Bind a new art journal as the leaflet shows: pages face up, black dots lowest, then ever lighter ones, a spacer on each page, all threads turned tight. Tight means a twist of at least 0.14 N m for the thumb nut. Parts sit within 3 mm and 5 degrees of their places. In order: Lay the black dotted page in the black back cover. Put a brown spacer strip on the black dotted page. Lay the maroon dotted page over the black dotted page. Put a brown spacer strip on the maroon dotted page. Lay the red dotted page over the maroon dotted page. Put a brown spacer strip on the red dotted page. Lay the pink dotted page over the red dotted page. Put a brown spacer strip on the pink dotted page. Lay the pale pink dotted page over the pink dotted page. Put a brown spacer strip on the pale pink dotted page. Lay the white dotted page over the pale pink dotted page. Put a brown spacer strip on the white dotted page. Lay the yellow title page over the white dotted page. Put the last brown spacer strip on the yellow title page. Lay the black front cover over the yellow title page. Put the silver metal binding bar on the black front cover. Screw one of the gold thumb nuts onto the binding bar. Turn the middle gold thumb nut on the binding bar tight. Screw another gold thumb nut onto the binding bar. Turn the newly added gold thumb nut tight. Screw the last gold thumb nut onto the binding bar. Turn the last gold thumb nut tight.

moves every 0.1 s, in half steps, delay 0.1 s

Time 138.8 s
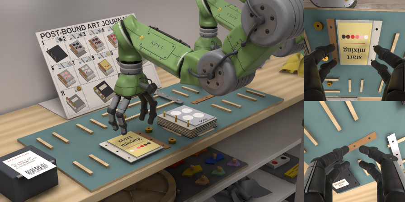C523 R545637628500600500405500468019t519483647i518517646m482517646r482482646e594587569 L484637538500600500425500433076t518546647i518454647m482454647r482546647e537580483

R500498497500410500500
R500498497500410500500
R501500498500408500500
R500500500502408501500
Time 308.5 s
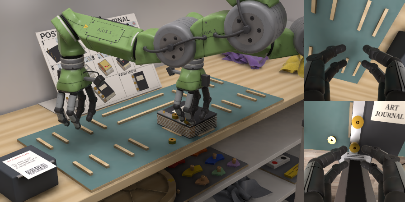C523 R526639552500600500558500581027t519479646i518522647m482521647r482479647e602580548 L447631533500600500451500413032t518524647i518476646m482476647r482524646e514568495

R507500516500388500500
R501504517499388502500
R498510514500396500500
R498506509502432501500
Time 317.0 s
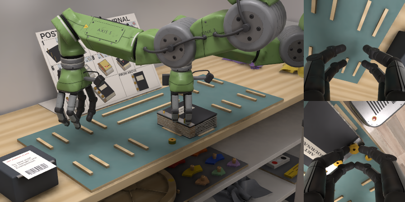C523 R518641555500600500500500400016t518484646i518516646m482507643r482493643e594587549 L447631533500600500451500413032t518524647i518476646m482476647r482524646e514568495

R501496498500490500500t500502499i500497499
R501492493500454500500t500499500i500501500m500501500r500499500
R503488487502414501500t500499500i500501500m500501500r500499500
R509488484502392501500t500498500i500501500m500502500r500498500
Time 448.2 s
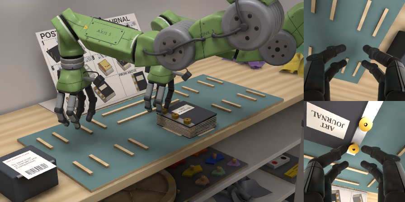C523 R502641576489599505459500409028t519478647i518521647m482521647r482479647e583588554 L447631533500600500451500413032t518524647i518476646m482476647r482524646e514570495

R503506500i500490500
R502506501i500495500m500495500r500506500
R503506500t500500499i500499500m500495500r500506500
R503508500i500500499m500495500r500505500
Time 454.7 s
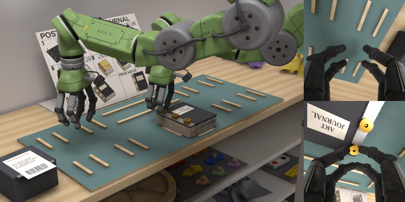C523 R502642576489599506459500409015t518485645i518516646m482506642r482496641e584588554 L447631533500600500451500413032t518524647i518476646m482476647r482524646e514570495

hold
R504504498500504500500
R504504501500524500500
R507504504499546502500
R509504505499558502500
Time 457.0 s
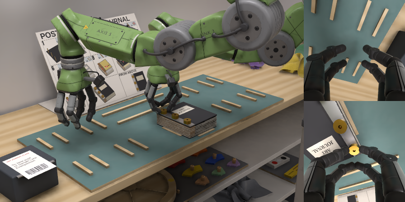C523 R505641578496599511404500472018t517483646i518517646m482507642r482494642e582588554 L447631533500600500451500413032t518524647i518476646m482476647r482524646e514570495

Rt500498500i500502500r500497500
Rt500497500i500503500m500502500
Ri500502500r500499500
Rt500499500i500501500
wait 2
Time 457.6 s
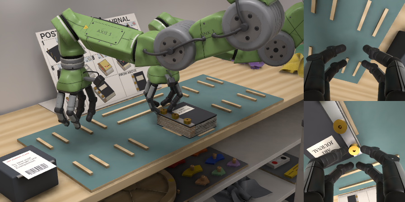C523 R505641578496599511404500472024t517480646i518520646m482510642r482491642e582588554 L447631533500600500451500413032t518524647i518476646m482476647r482524646e514570495

R503494500m500501500r500499500
R503490500498492499500
R498490499493470496500m500505502r500494502
R493494499487450494500t501499500i500501500m500507503r500491503
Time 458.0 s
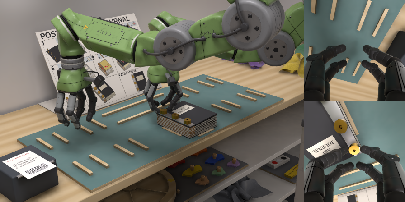C523 R505641578496599511405500470024t517480646i518520646m482511642r482491642e582588554 L447631533500600500451500413032t518524647i518476646m482476647r482524646e514570495

R493494499485442493500t501499501m500508504r500491504
R494496498490440494500m500506503r500493503
R495496493500440503500t500499501m500504502
R498496490508438509500m500503500r500497501
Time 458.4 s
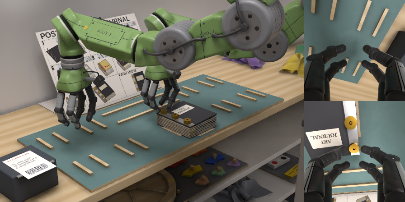C523 R503640577499600501423500436026t518479646i518521646m482519646r482482646e578585556 L447631533500600500451500413032t518524647i518476646m482476647r482524646e514570495

R501496490510440513500i500501500m500502500
R501498493508448512500
R501504496503472508500
R501508498502490504500
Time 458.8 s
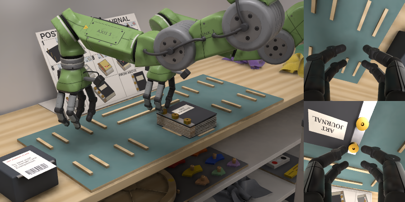C523 R502639576490599505455500410027t518479647i518521646m482521647r482479647e583587554 L447631533500600500451500413032t518524647i518476646m482476647r482524646e514570495

hold
hold
hold
hold
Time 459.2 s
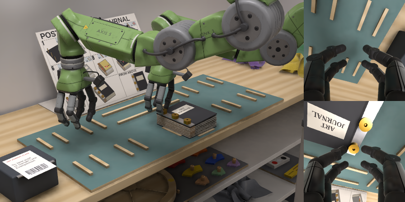C523 R502640575488599505460500409027t518479647i518522646m482521647r482479647e584587554 L447631533500600500451500413032t518524647i518476646m482476647r482524646e514570495

R503502500t500505500i500496500m500496500r500505500
R503506500t500506500i500491500m500490500r500510500
R503506500t500506500i500490501m500493500r500505500
R503504500t500501500i500496500m500495500r500505500
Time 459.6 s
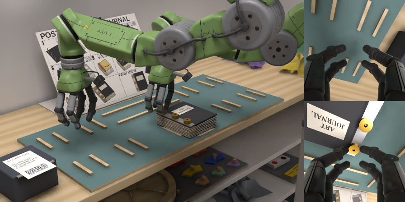C523 R502641575488599505459500409019t518483647i518517646m482516647r482484647e584588554 L447631533500600500451500413032t518524647i518476646m482476647r482524646e514570495

R503508500t500506498i500494498m500495498r500506498
Rt500515493i500481490m500482491r500519491
Rt500523489i500469483m500471484r500529483
Rt500525488i500466480m500473483r500527483
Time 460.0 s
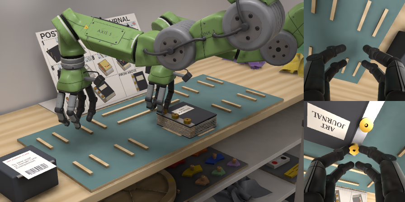C523 R502641576488599505459500409016t518484646i518515646m482506643r482494643e583588554 L447631533500600500451500413032t518524647i518476646m482476647r482524646e514570495

R504506498m500476485r500524485
R504506498500504500500m500477486
R504506501500524500500
R507506504499548502500
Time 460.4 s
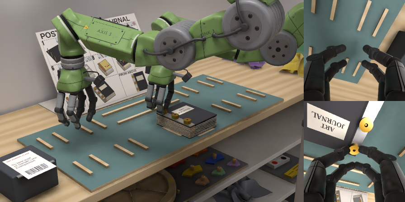C523 R502641576489599506457500410014t518485646i518515646m482505642r482495643e583588554 L447631533500600500451500413032t518524647i518476646m482476647r482524646e514570495

R509506505499560502500
R509506505498562499500
R510506503498562499500
R510506503499562502500
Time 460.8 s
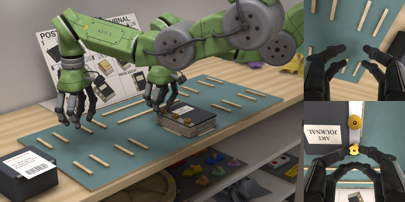C523 R503642577492599509425500434014t517485646i518515646m482505642r482495643e583588554 L447631533500600500451500413032t518524647i518476646m482476647r482524646e514570495

R510504503499564502500
R511502502500560500500
R507502501500540500500
hold
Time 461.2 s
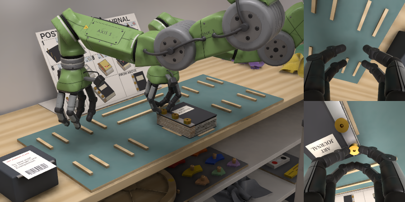C523 R504641578496599512405500469014t517485646i518515646m482505642r482495643e582588554 L447631533500600500451500413032t518524647i518476646m482476647r482524646e514570495

hold
hold
R503498500500500500500
Rt502523489i499466481
Ri499466481
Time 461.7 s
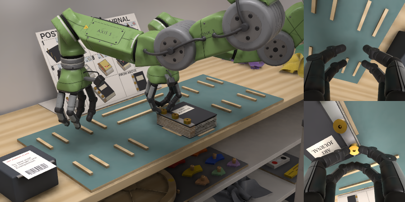C523 R504641578497599511404500471015t517485646i518515646m482505642r482495643e581588554 L447631533500600500451500413032t518524647i518476646m482476647r482524646e514570495

Ri498466481
Rt501515494i499478490m500485492r500515492
Rt500503499i500496499m500497499r500503499
Rt500499500i500501500m500501500r500499500
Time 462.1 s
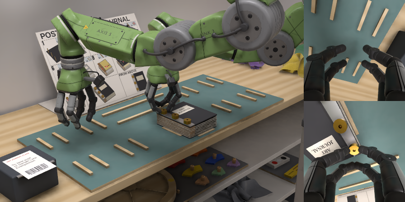C523 R504641578497599511404500471015t517485646i518515646m482505643r482495643e582588554 L447631533500600500451500413032t518524647i518476646m482476647r482524646e514570495

Rt500499500i500501500m500502500r500498500
Rt500498500i500502500m500503500r500498500
Rt500498500i500502500r500497500
Rt500495500i500505500m500509501r500491501
Rt501494500i500503500m500510502r500489502
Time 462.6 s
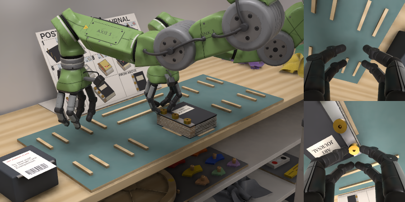C523 R504641578497599511404500472021t517482646i518518647m482509643r482492643e582588554 L447631533500600500451500413032t518524647i518476646m482476647r482524646e514570495

Rt501494500m500510503r500490503
Rt502496500i500501500
Rt501497500m500504501r500496501
R503494500m500502501
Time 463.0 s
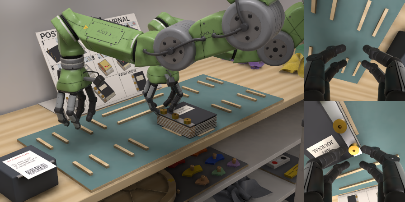C523 R504641578497599511404500472030t518476646i518521647m482519646r482481646e582588554 L447631533500600500451500413032t518524647i518476646m482476647r482524646e514570495

R501490498499492502500
R498490499493470499500t500502500
R496494499487450494500t500504500
R493496499487442491500
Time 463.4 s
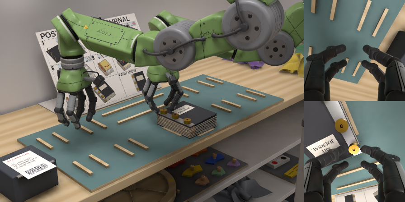C523 R504640577496600509407500463032t519474646i518522647m482521647r482479646e581587554 L447631533500600500451500413032t518524647i518476646m482476647r482524646e514570495

R493496496490440494500
R494496495499440502500
R499496492508440509500
R503498490510440513500
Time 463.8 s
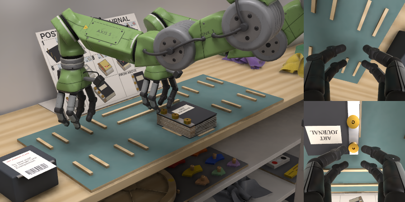C523 R502639577498600501430499428028t519478646i518522647m482521647r482479646e578585556 L447631533500600500451500413032t518524647i518476646m482476647r482524646e514570495

R502498491508448512500
R501504496506470508500
R501508498
hold
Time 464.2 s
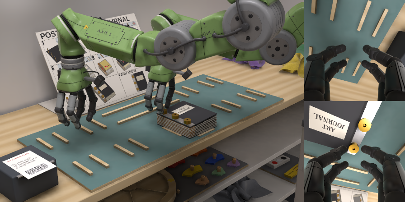C523 R502640575489599505459500409028t519478646i518522647m482521647r482479646e583587554 L447630533500600500451500413032t518524647i518476646m482476647r482524646e514570495

hold
hold
R503498500
R503500500t500504501i500495500m500495500r500503501
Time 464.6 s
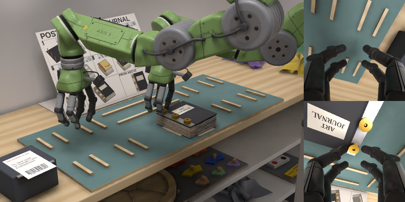C523 R502641575489599505459500409028t519478646i518522647m482521647r482479646e584587554 L447631533500600500451500413032t518524647i518476646m482476647r482524646e514570495

R503502500t500509501i500490500m500494500r500509501
R502506501t500510500i500493500r500510500
R502506501t500506500i500495500m500494500r500506500
R503506500t500504498i500495498m500496498r500504498
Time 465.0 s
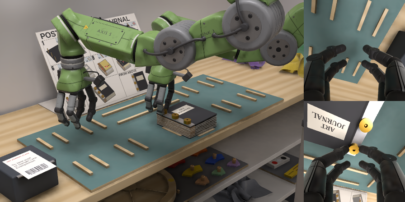C523 R502641576489599506459500409017t519484648i518517647m482516647r482485647e584588554 L447631533500600500451500413032t518524647i518476646m482476647r482524646e514570495

R501508498t500513495i500480492m500484493r500515493
Rt500521490i500469484m500475486r500525486
R503508497t500524488i500465481m500473485r500527484
Rt499523489i500467482m500479488r500520488
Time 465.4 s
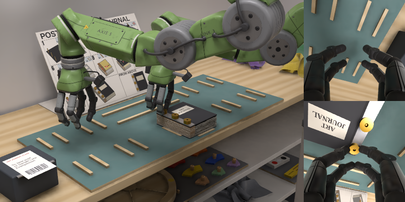C523 R502641576489599506459501409015t519485647i518516647m482506643r482495643e583587554 L447631533500600500451500413032t518524647i518476646m482476647r482524646e514570495

Rt499523488i500466481r500521487
R503508500497510500500
R506506502497532500500m500479487
R507506504499550502500t500524488i500465480m500477487r500523486
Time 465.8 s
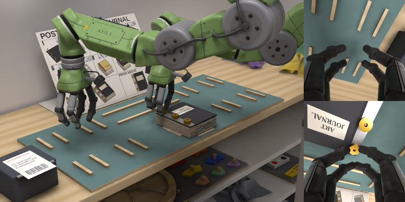C523 R502641576489599505455500411014t518486646i518515646m482506643r482495643e583587554 L447631533500600500451500413032t518524647i518476646m482476647r482524646e514570495

R507506504500560500500m500477486
R507506504500562500500
R509506505500564500500t502525488
R510506503499564502500
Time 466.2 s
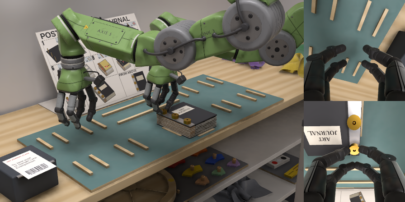C523 R503641577492599509423500436014t517486646i518515646m482505643r482495643e583588554 L447631533500600500451500413032t518524647i518476646m482476647r482524646e514570495

R509504502499564502500
R509504502500554500500
R507504501502532501500
R503504500502514501500
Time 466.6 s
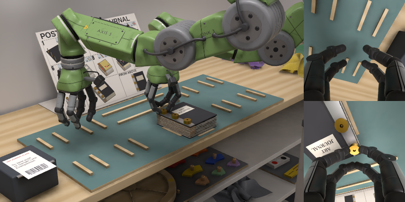C523 R504641578496599511405500470015t517485646i518515646m482505643r482495643e582588554 L447631533500600500451500413032t518524647i518476646m482476647r482524646e514570495

R503504500
Rt502524488i499465480m500478487
R502500501500500500500i498465480
Ri498465480
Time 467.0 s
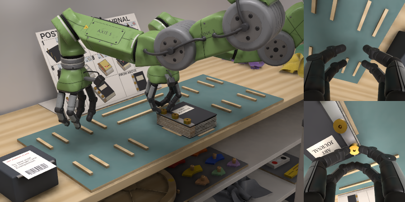C523 R505641578496599512404500472015t517485646i518515647m482505643r482495643e582588554 L447631533500600500451500413032t518524647i518476646m482476647r482524646e514570495

Ri498465480
Ri498465480
R503498500500500500500i498465480
Ri498465480
Rr500522487
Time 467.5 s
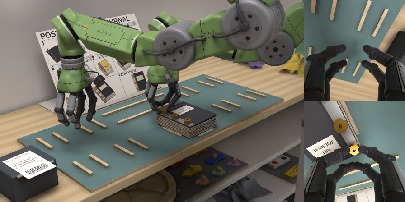C523 R505641578497599511404500470015t518485646i518515647m482506643r482495643e581588554 L447631533500600500451500413032t518524647i518476646m482476647r482524646e514570495

Rm500479487
Rt500520491i500471485m500483490r500517490
Rt500508497i500488496m500495497r500505497
Rt500499500i500501500m500503500r500497500
Rt500499500m500504500r500496500
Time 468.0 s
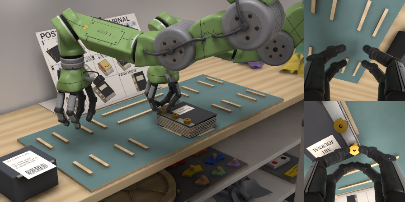C523 R505641578497599511404500470016t518485647i518516647m482506643r482495643e581587554 L447631533500600500451500413032t518524647i518476646m482476647r482524646e514570495

Rt500498500i500502500m500505500r500495500
Ri500502499
Rt500495500i500505500m500507501r500493501
Rt501495500m500509503r500490503
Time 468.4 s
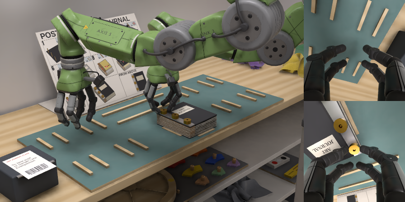C523 R504641578497599511404500471021t518482647i518518647m482511643r482490643e581587554 L447631533500600500451500413032t518524647i518476646m482476647r482524646e514570495

Ri500503500m500509503r500490503
Rt500499500
Rm500504502r500496502
R503496500502502501500m500502501r500498501
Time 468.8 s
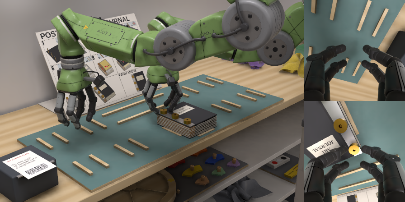C523 R504641578497599511404500471029t518478647i518522647m482520646r482480646e581587554 L447631533500600500451500413032t518524647i518476646m482476647r482524646e514570495

R503492500
R500492497496482499500
R496494499488456495500
R493496499485442493500
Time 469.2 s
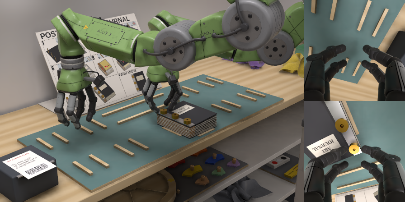C523 R504640578497599509407500463029t518478647i518522647m482522647r482479647e581587554 L447631533500600500451500413032t518524647i518476646m482476647r482524646e514570495

R493496499485440493500
R494496495494440498500
R498496493505440507500
R502498489511438512500
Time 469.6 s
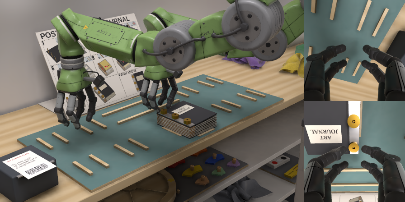C523 R502640577498600502431500428029t518478647i518522647m482522647r482479647e578585556 L447631533500600500451500413032t518524647i518476646m482476647r482524646e514570495

R502496489510442513500
R501500493505462510500
R501508498502484504500
hold
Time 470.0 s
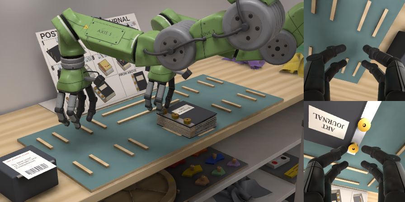C523 R502640575489599505459500409029t518478647i518522647m482522647r482479647e583587554 L447630533500600500451500413032t518524647i518476646m482476647r482524646e514570495

hold
hold
hold
R503502500t500503500i500498500m500498500r500502500
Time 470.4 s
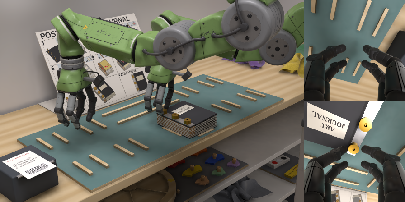C523 R502641575489599505459500409029t518478647i518522647m482522647r482479647e583587554 L447631533500600500451500413032t518524647i518476646m482476647r482524646e514570495

R503504500t500509500i500492500m500492500r500508500
R503506500t500504500i500497500m500497500r500502500
R503506500t500508497i500489496m500489496r500511496
Rt500515493i500479491m500479491r500521491
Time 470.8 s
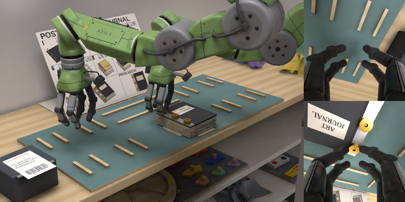C523 R502641576489599505459500409019t518483647i518518647m482517647r482483647e583587554 L447631533500600500451500413032t518524647i518476646m482476647r482524646e514570495

R501508498t500523488i500468483m500469483r500531483
Ri500468483r500525486
Rt500523489i500467483m500479488r500522488
R504504498
R504504498499504502500i500467482r500521488
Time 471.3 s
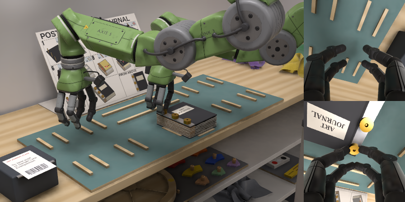C523 R502642576489599505459500409015t518485645i518516645m482505642r482495642e583587554 L447631533500600500451500413032t518524647i518476646m482476647r482524646e514570495

R504504501500524500500
R507504504500546500500
R507504504500560500500
R509504505500564500500
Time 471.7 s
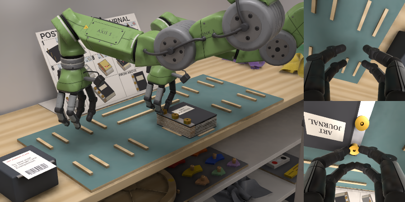C523 R502642576490599507441500419015t517485645i518515645m482505642r482495642e583587554 L447631533500600500451500413032t518524647i518476646m482476647r482524646e514570495

R509506505500564500500
R510506503499564502500
R511504502499564502500
R511502502500560500500
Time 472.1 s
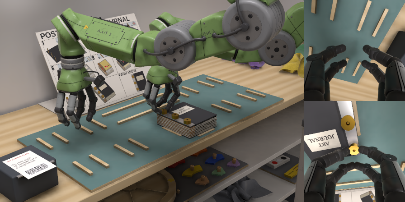C523 R504642578494599510413500451015t516485645i518515645m482505642r482495642e582588554 L447631533500600500451500413032t518524647i518476646m482476647r482524646e514570495

R507502501500540500500
hold
Ri499468482
Ri499468482
